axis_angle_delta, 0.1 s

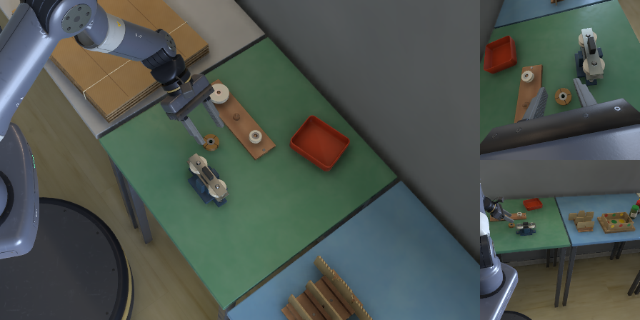R 565 111 68, 41 -60 -69, -82 -58 2, 52. Base. Camera 435 -523 1292, 14 41 -90, 98 -21 5

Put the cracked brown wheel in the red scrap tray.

position: 0.1 0.4 -1.2; rotation: -0.23 -0.35 0.91 1.1
base: 0.0 0.0 0.0
